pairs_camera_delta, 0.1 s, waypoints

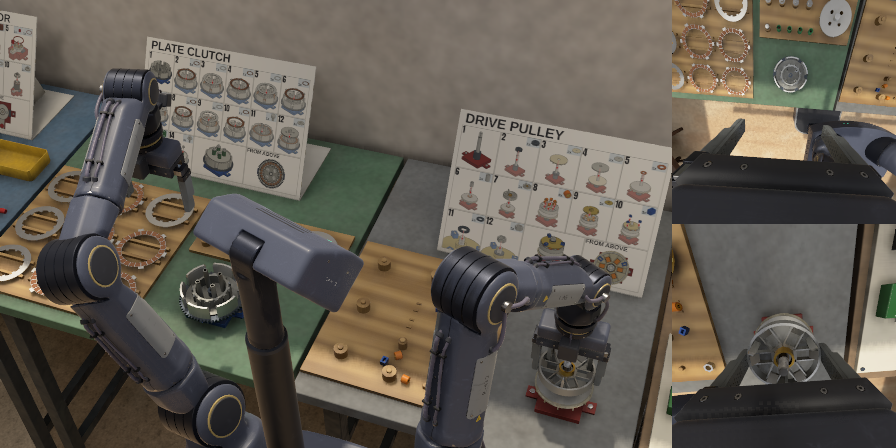R 400 252 1630, 6 72 69, 93 22 -31, 96. L -307 -48 1623, 6 72 69, 93 22 -30, 110. Base. Camera 1432, -6 -72 -70

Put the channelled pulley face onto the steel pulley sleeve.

R: position x=+0 y=+4 z=+4 rotation rx=-0.3 ry=+0.3 rz=+0.0 grip=-10 | L: position x=-1 y=+0 z=+0 rotation rx=+0.1 ry=+0.0 rz=+0.0 | base forward=+0 left=+0 turn_left=+0.0
